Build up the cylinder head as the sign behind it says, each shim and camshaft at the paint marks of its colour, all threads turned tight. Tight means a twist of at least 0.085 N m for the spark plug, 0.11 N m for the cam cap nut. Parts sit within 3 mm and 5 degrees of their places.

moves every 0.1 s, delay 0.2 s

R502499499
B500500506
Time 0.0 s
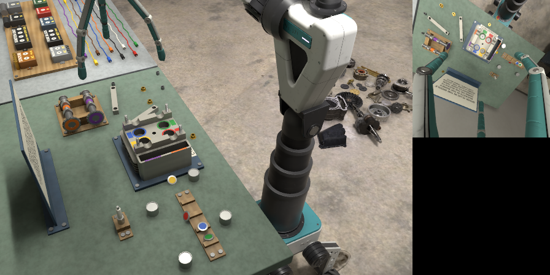C542 R453604430500600500541500409175t500404700i583548700m417548700e473547516

B500500521
B500500538
B500500549
B500500549
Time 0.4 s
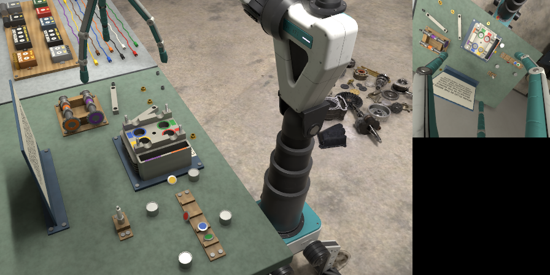C542 R455604425500600500545499411175t500404700i583548700m417548700e472547513

B500500538
B500500520
hold
hold
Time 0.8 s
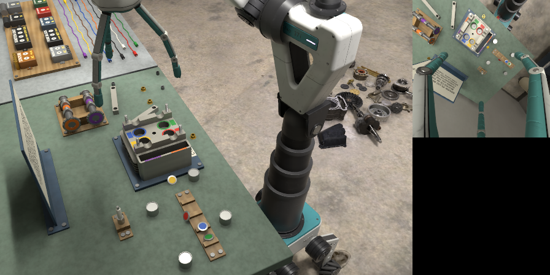C542 R463604409500600500556500417175t500404700i583548700m417548700e467547498

hold
hold
R502499499
hold
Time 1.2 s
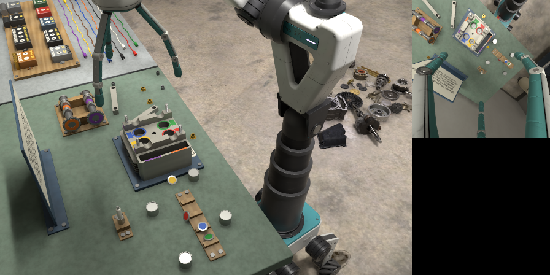C542 R462604410500600500556500417175t500404700i583548700m417548700e467547498

hold
R499506492500491500500t500504500i497498500m503498500
R496515485500480500500t500509500i492495500m508495500
R493525479500465500500t500512500i490494500m510494500
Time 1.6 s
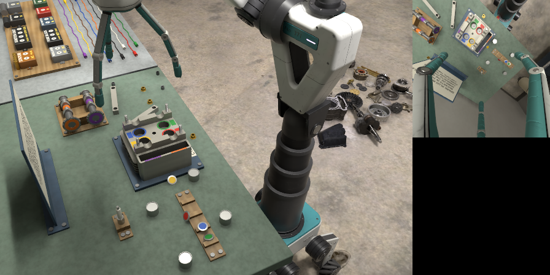C542 R462604410500600500557500418175t500404700i583548700m417548700e467547497

R492531477500453500500t500511500i490495500m510495500
R493535477500445501500t500511500i490495500m510495500
R493536478499443501500t500511500i490495500m510495500
R493537478499442500500t500511500i491494500m509494500
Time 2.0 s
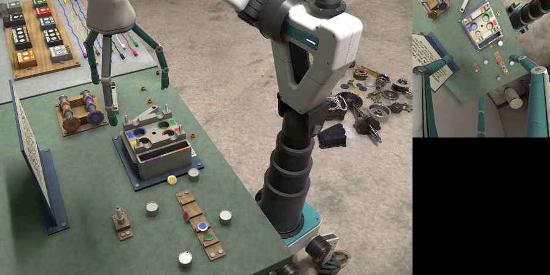C542 R460613403501600500586500448151t500418700i571541700m429541700e464552492

R493537479500441500500t500511500i491494500m509494500e489527482
R493538479500441500500t500511500i491494500m509494500
R493537479499441501500t500511500i490495500m510495500
R493537479499441501500t500511500i490495500m510495500
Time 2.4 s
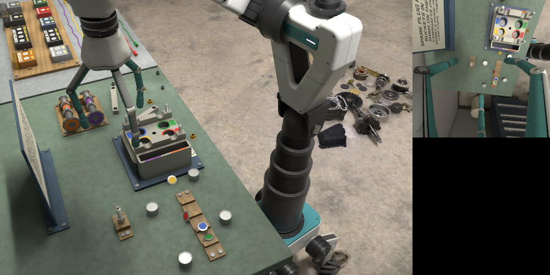C542 R456626396501600500599499514122t500433700i559534700m441534700e459562485

R493538480499441501500t500511500i490495500m510494500
R494539481500441500500t500511500i490494500m510494500
R495539483500441500500t500512500i490494500m510494500
R496540485500441500500t500512500i490494500m510494500
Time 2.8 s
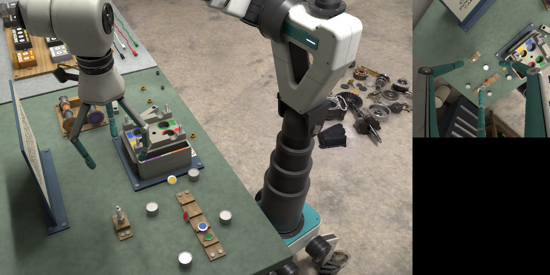C542 R453639389500600500567500574094t500447700i547527700m454527700e456571478

R496541486499441501500t500512500i490494500m510494500
R497542489499442501500t500512500i490494500m511494500e496525490
R498542491499444500500t500512500i489494500m511494500
R499540494500458500500t500513500i489494500m511494500
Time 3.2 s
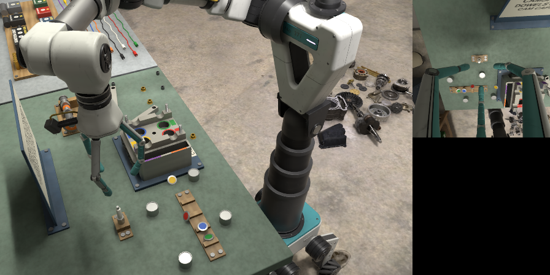C542 R451653384500600500505500600065t500463700i534520700m466520700e455581473

R500537496500475500500t500506500i489494500m511494500
R501525498500489501500t500506500i495497500m505497500
Rt500501500i499499500m501499500
Rt500511497i490494496m510494496
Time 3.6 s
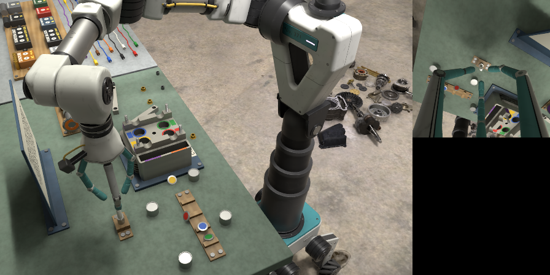C542 R450667382500600500460500592035t500476700i521512700m480512700e453589471

Rt500502500i498498500m502499500
R501499500500500500500t500508498i490494497m510494497
Rt500496502i504502502m496502502
Rt500497501i503502501
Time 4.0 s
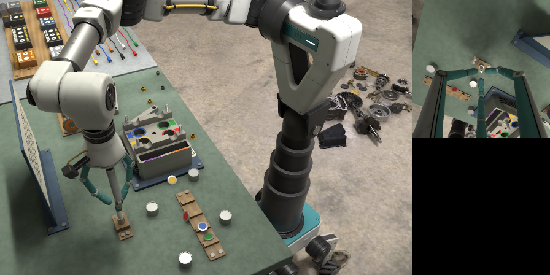C542 R450669381500600500458500591022t500482699i516509698m485509698e453591470

R502500500500499500500t500495501
R502503500500498500500
R502508500500497500500
R502513499
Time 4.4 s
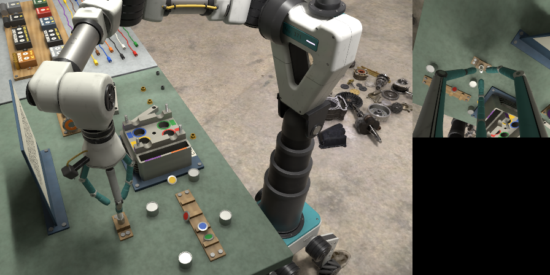C542 R450669381500600500458500591028t500479700i518510699m482510700e453591470

R501517499
R501520499
R501521500
R502521501
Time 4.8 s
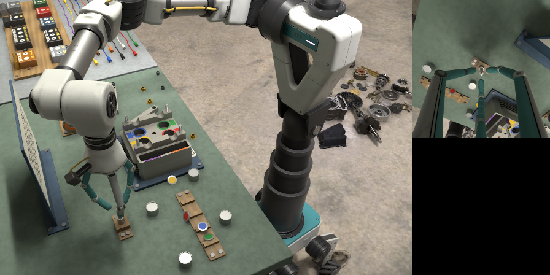C542 R450673381500600500456500590028t500479699i518510699m482510700e453593470

R502519500
R501517500
R501513500
R501507500
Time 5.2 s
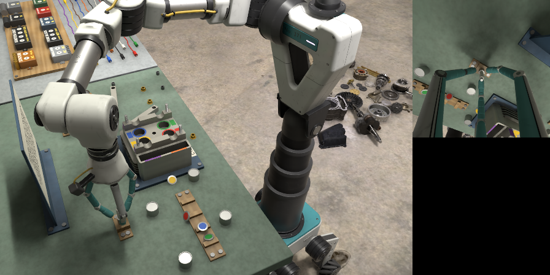C542 R450681381500600500456500590028t500479699i518510699m482510700e452597470

hold
hold
hold
hold
hold
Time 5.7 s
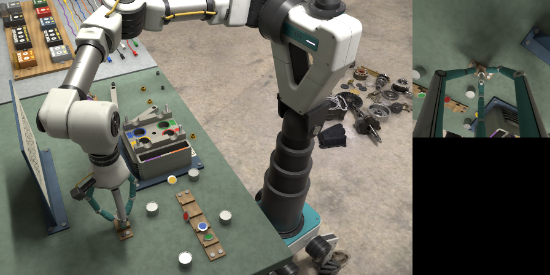C542 R450684381500600500456500590028t500479699i518510699m482510700e452599470

R503498500
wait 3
Rt500503500i498499500m503499500
Rt500505500i496498500m505497500
hold
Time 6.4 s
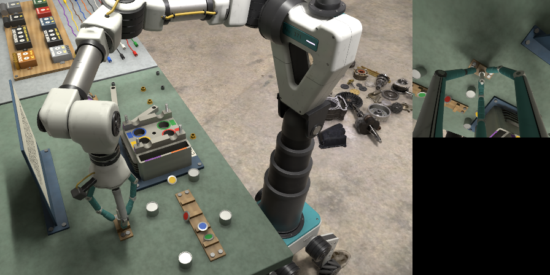C542 R451683381500600500456500590028t500479699i518510699m482510700e452598470

Rt500505500i496498500m505497500
Rt500505500i496498500m505497500
Rt500505500i496498500m505497500
Rt500505500i499500500m501500500
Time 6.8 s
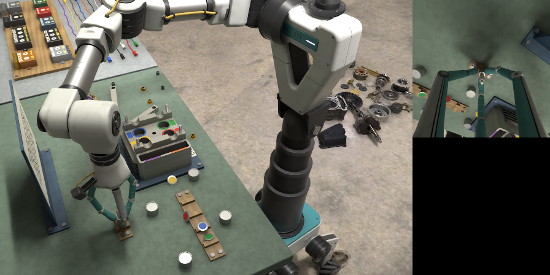C542 R451683381500600500456500590018t500485699i514508699m487507700e452598470

Rt500503499i495497498m506497498
Rt500509496i487492495m513492494
Rt500514494i479487491m521487490
R502496500t500515494i479488491m521487490
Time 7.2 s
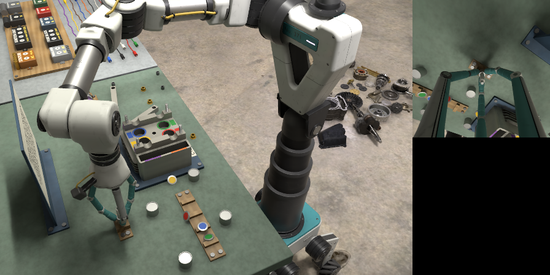C542 R451683381500600500456500590013t500488700i513508700m490506700e452598470

R502484501
R502469504500497500500
R505458515500484500500
R508454527500468500500
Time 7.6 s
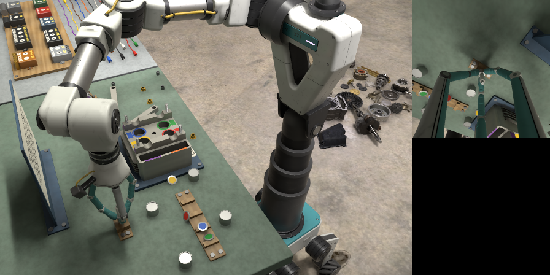C542 R451681382500600500456500590010t500489699i512507699m491505699e452598470

R509455537500454500500
R511458543500445500500e490480542
R512462547500440500500
R513465549501439500500
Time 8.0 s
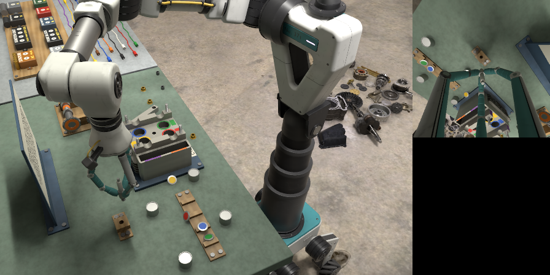C542 R452668389500600500431500573010t500489699i512507699m491505699e450591478

R513470551501438500500
R513474552501438500500
R513478554501438500500
R514482556501438500500e496503552
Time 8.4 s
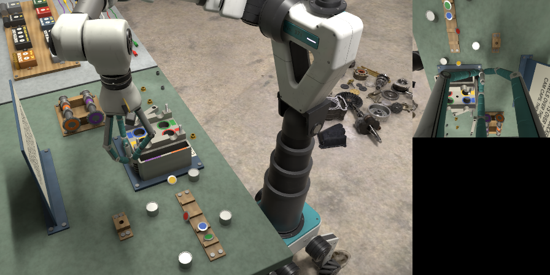C542 R456656405499600499401500510010t500489699i512507699m491505699e447586494

R514488557501438500500e498505553
R515494558501438500500e500509552
R514505555501438500500e501514552
R514516551501441500500i479489491m521488491
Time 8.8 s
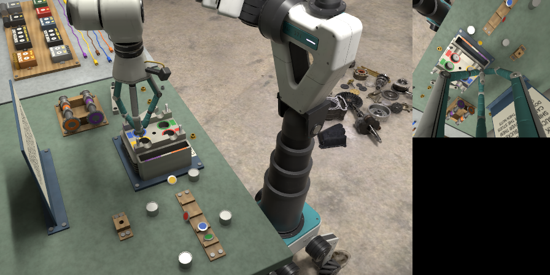C542 R460650424499600499419499441010t500489699i512507699m491505699e445586512

R510528537502457500500
R507532522501475500500
R504524509
R502513503501496499500
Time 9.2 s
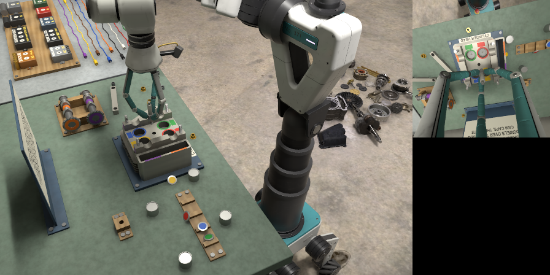C542 R465656443499600499476499403010t500489699i511507699m491506699e446592528

hold
R502500499501500500500
R502499499
hold
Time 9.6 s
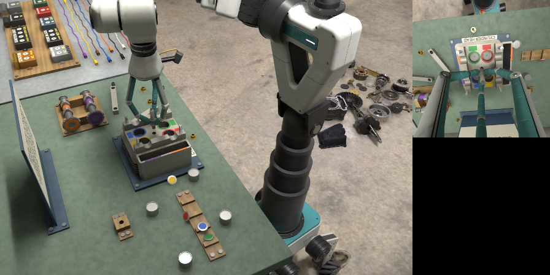C542 R465661444500600500482500402010t500490699i511507699m491506699e446595530

hold
R501501500498500500500
R501504501496500500500
R501510501496500500500
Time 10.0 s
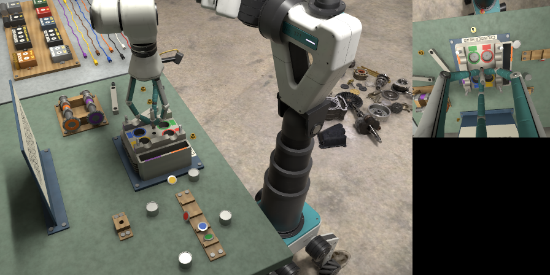C542 R465661444500600500482500402010t500490699i511507699m491506699e446595529

R501514501
R501514500
R502512499
hold
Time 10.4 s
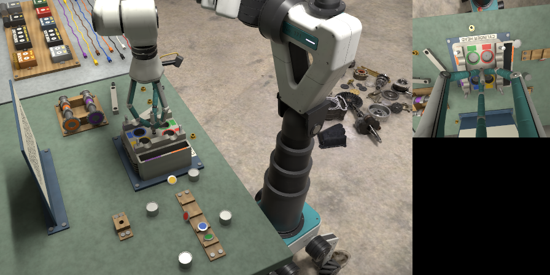C542 R465665444500600496482496402010t500490699i511507699m491506699e446597532

hold
hold
R502499499502523500500t500516494i476487489m524487489e500496497
R503499498504546499500t500517494i474486488m526486488
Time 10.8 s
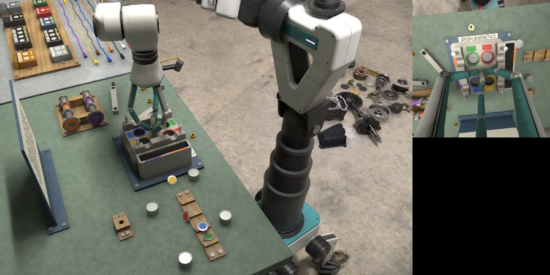C542 R465667444500600496482496402010t500489699i511507699m490506699e446599533

R503499498503564499500t500517493i474486487m526486487
R502499498502569499500e500495498
R502499499500571500500t500518493
R502498499500571500500
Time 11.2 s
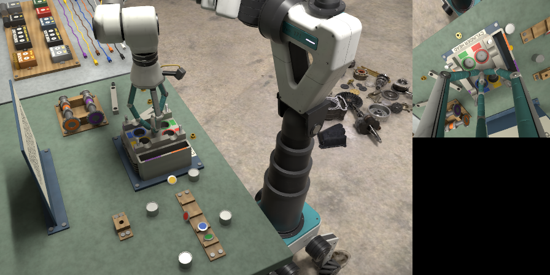C542 R465667444500600500436500423010t500489698i511506699m490505699e445597530

R502498499500572500500e502495504
R501499499500572500500
R501499499500572500500
R501499499500571500500
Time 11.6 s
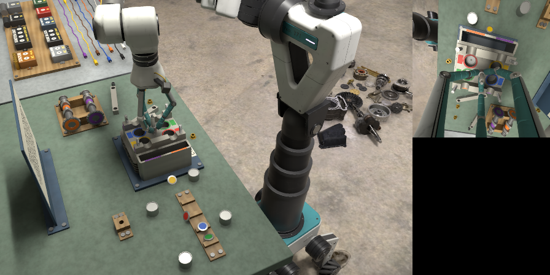C542 R465667444500600500400500496010t500489698i511506699m491505699e446596530

R501499499500571500500
R501499500500571500500e502494505
R501499500500572500500
R501499500500572501500
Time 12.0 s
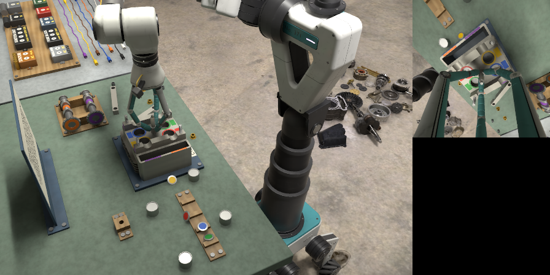C542 R466667444500600500430500571010t500489698i511506699m491505699e446595530

R501499500500572501500e502493504
R501499500500571500500
R501498500500571500500
R501499501500571500500e502495503
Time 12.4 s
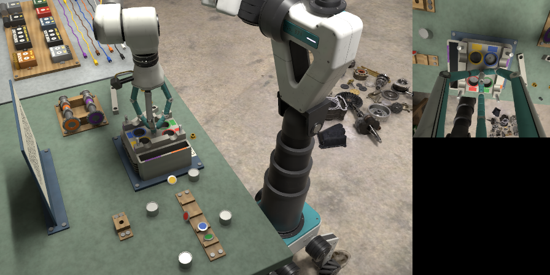C542 R466667444500600500506500600010t500489698i511506699m491505699e446592530

R501499501500572500500
R501499501500572500500
R502499501500572500500e502495502
R502499501500571500500
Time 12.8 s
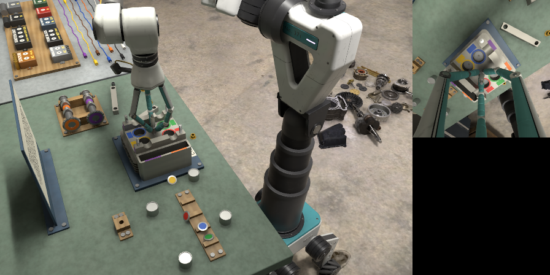C542 R465667443500600500571500570010t500489698i511506699m491505699e447590530

R502498501500571500500e503491502
R502499501500571500500
R502499501500571500500
R503499501500571500500
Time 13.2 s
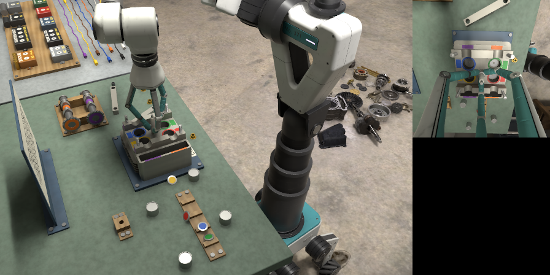C542 R465667444500600499599500484010t500489698i511506699m491505699e447588530

R503499500500572499500e502494502
R503498500500568499500
R503498500500548500500
R503499500500526500500
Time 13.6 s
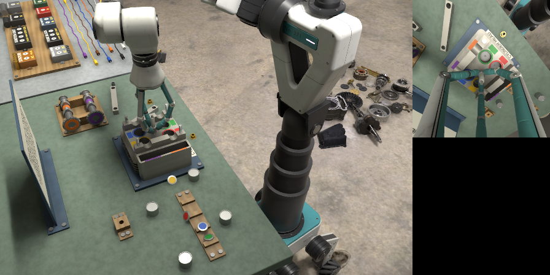C542 R465667444500600500554500416010t500489698i511506699m490505699e448585530

hold
hold
hold
hold
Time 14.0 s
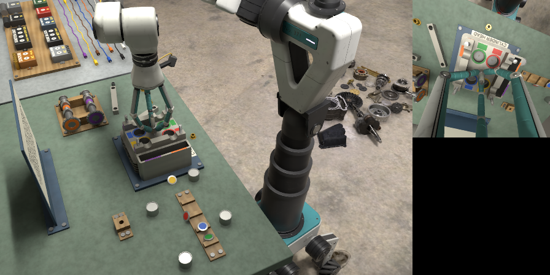C542 R465667444500600500524500403010t500489698i511506699m490505699e448584530

R503498499500496500500t500509497i487493495m514493495
R503498499500490500500t500501500i500500501m500500501
R503498499501470500500t500499500i501500500m499501500
R502499500501448500500t500499500i501501500e499505502
R502499500500432500500t500499499i502501499m500502499
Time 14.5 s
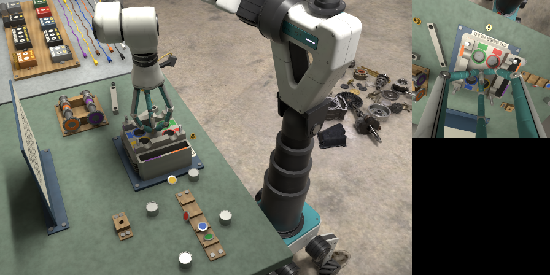C542 R465667444500600499527500404011t500488699i511507699m489505700e448584530

R502499500500426500500t500498499i503501499m499502499
R502499500500425500500t500497500i503501500
R502499499500425500500t500498500i501500500m499502499e498509503
R501499499500424500500m500501500
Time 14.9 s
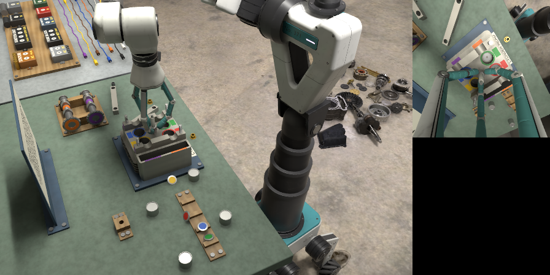C542 R465667444500600500582500443017t500485699i513508699m486507700e448586530

R501499499500424501500i500500501m498501500
R501499500500424501500t500499501i501500501e499507505
R501499500500424501500
R502498500500424500500t500499501i501500500
